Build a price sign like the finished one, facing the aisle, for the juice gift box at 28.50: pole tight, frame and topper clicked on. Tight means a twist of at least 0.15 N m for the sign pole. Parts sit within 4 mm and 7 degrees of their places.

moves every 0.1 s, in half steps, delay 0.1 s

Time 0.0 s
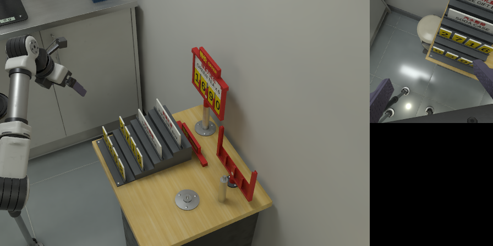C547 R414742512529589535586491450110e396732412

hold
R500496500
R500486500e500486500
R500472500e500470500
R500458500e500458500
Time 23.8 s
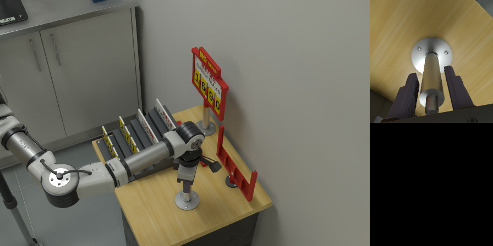C547 R505802467500600500489500401036e424745425

R500500500500396500500
R500500502500396500500
R500500502500396498500e498500498
R500500502500396498500
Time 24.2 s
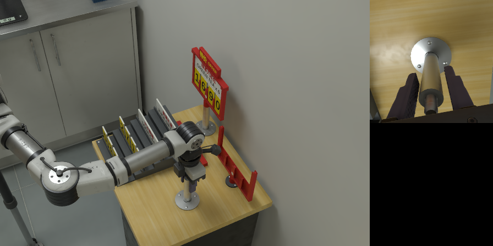C547 R505803467500600500562500421036e424743424

R498500500500396500500
R498498500500396500500
R500500500500396500500
R500500500500396500500
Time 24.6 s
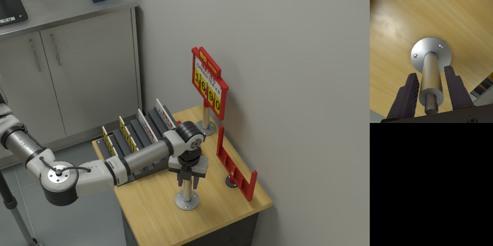C547 R505802467501600501599499487036e424742424

R500500500500396500500
R498500500500396500500e500500500
R498500500498396500500
R500500500498396500500
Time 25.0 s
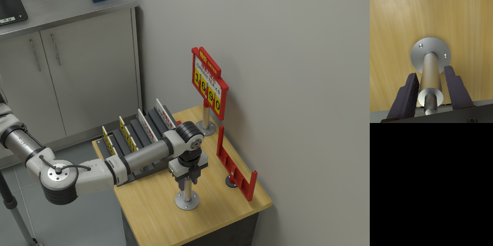C547 R504802467500600501573499568036e424741424

R500500498500396500500
R500500498500398500500
R498500498500404500500
R500500500500438500500
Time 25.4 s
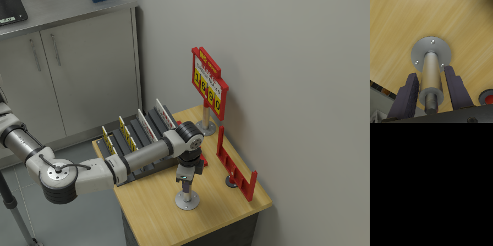C547 R505802467500600501514499599036e424740424

R500500500
hold
R500500500500500500464
hold
hold
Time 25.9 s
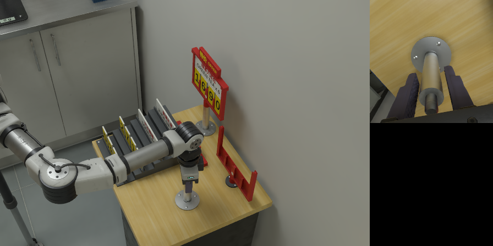C547 R504802467500600501487499599036e424739424

hold
hold
hold
R500500500500508500500
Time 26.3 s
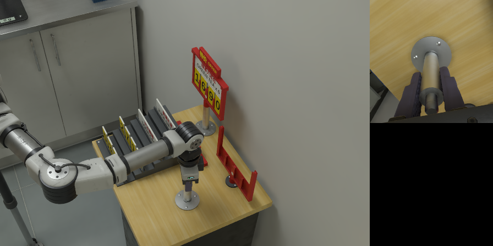C547 R504802467500600501487499599024e424739424

R500500500500544500500e500506500
R500500502500582500500
R500500502500600500500
R500500502500604500500
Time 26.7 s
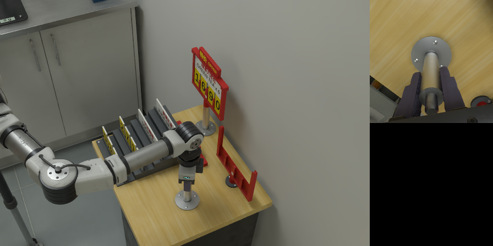C547 R504802467500600500518499598024e424740424

R500500502500604500500e502508502
R502500502502604500500
R502500502502604500500
R502500502502604500500
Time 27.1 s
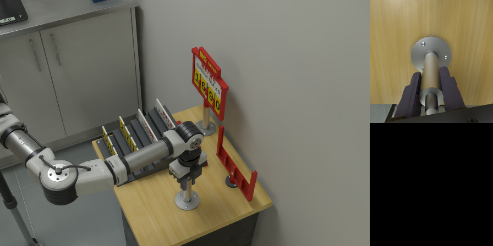C547 R505802467500600500582500557024e424741424

R502500502502604500500
R502500500502604500500e502512502
R502500500502604500500
R502500500502604500500
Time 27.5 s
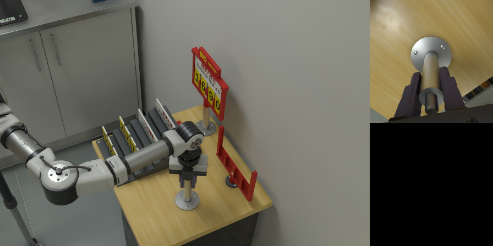C547 R505802467500600500599500483024e424742424

R502500500502604500500
R502500500502604498500
R502500500502604498500
R502500500502604498500
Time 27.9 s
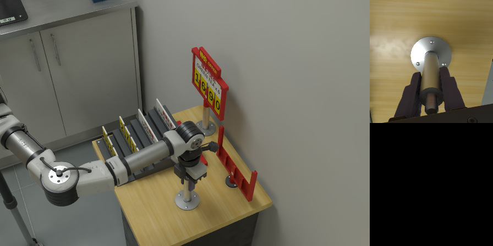C547 R505803467500600500550500414024e424744424

R502500500502604498500e498514500
R502500500502604498500
R502500500502604498500
R502500498500604498500
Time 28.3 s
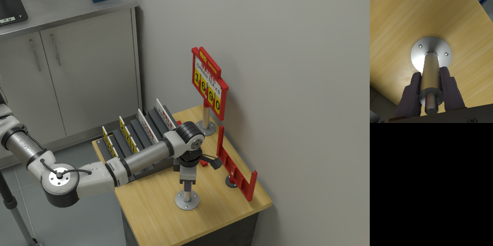C547 R505803467500600500485500401024e424745425

R500500498500604498500
R500500498500604498500
R500500498500604498500e498520502
R500500500500604498500
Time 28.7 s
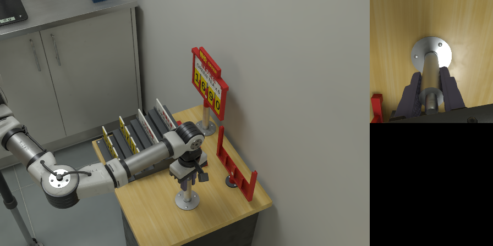C547 R505803467500600501420500440024e424747425

R500500500500604500500
R500500500500604500500
R500500500500604500500
R500500500500596500500
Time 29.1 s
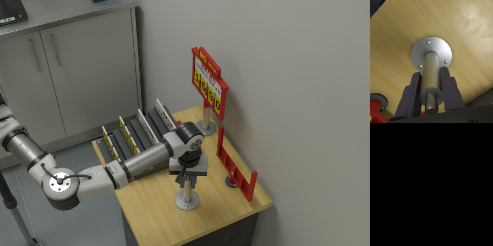C547 R505803467500600501401500514024e424750425

R500500500500560500500
R500500500500522500500
hold
hold
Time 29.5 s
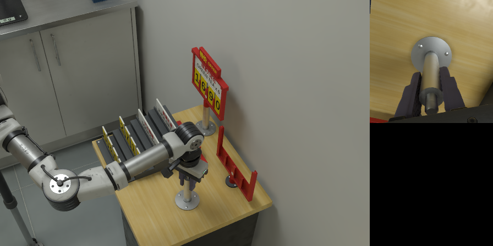C547 R505803467500600501418500557024e424752425

R500500500500500500512
hold
hold
hold
hold
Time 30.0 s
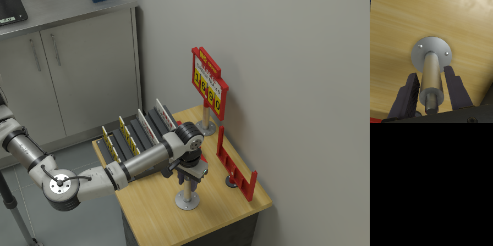C547 R505803467500600501418500557036e424752425

hold
R500500500500492500500
R500500500500458500500
R500500500500420500500
R500500498500402498500
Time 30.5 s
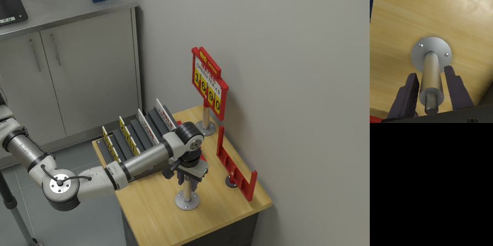C547 R505803467500600501411500545036e424751425

R500500498500398498500
R500500500500398500500
R502500500500398500500
R502500500498398500500
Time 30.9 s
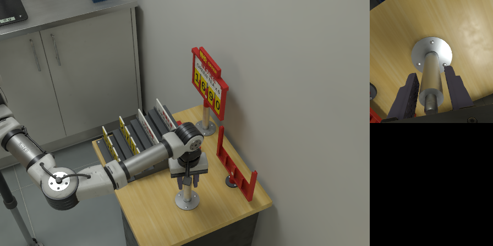C547 R505803467500600501404501473036e424748425

R500500500498398500500e502494500
R500500502500398500500
R502500502500398500500
R502500500500398498500
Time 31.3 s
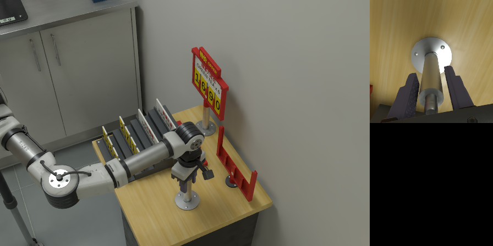C547 R505803467500600500449500414036e424747425

R500500500500400500500
R500500500500400500500
R500500502500398500500
R500500500500398500500e500500500
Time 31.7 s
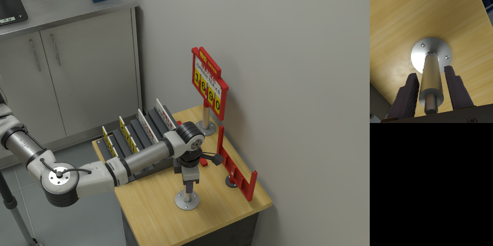C547 R505803467500600501522501403036e424744424

R500500500500398500500
R500500502500398500500
R500500502500404500500
R500500500500440500500
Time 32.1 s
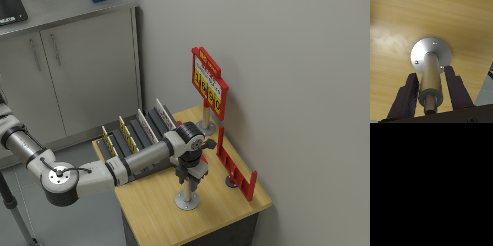C547 R505803467500600501584500445036e424743424

R500500500
hold
R498500500500500500464
hold
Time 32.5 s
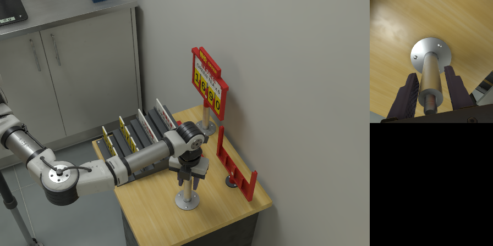C547 R505803467500600501595500469036e424743424

R500500500
hold
hold
hold
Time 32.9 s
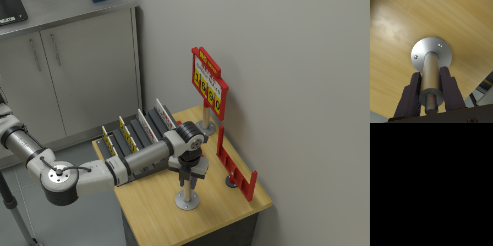C547 R505803467500600500595500469024e424743424

R502500500500506500500
R502500500500538500500
R502500500500574500500
R502500500500590500500
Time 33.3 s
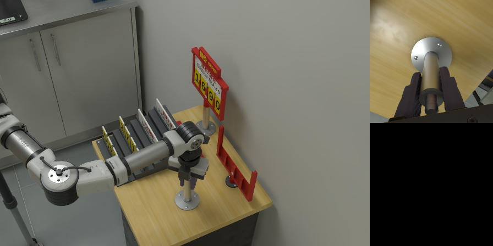C547 R505803467500600501591500459024e424743424

R502500498500594500500
R502500498500594500500e496512499
R500500498500594500500
R500500500500592500500
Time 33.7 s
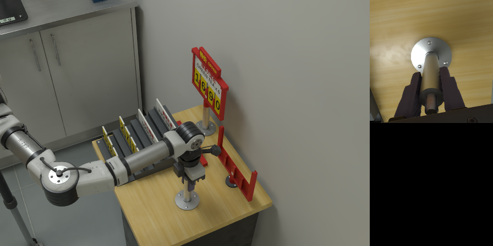C547 R505803467500600500545500410024e424744424

R500500500500592500500
R500500500500592500500
R500500500502592500500
R500500500502594500500
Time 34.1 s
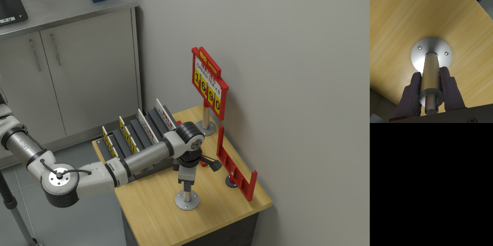C547 R505803467500600500477500403024e424745424

R500500500500592500500e498516502
R500500500500580500500
R500500500502570500500
R500500500502566500500
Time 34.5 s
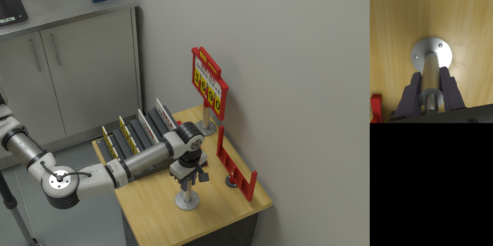C547 R505803467500600500422500437024e424748425

R500500500500566500500
R500500500500568500500
R500500500502564500500
R500500500502540500500
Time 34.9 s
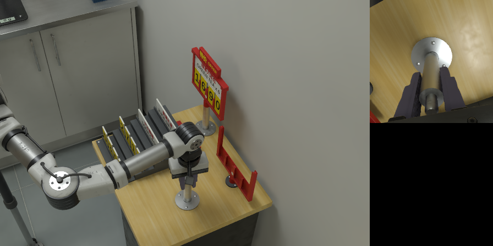C547 R505803467500600500401500487025e424749425

R500500500500516500500
hold
hold
R500500500500502500516
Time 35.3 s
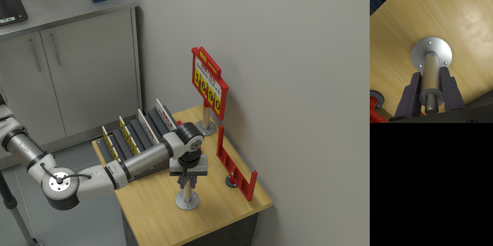C547 R505803467500600501400500497024e424750425

hold
hold
hold
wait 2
R500496500
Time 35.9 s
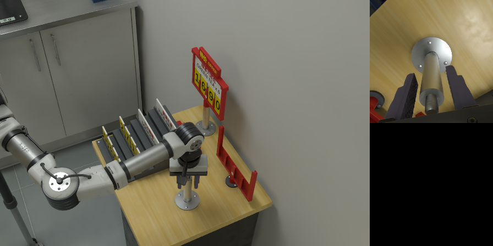C547 R505803467500600501400500498040e424750425

R500472500498496500500
R500444500494492497500
R500420498492488497500
R504412499492484499494
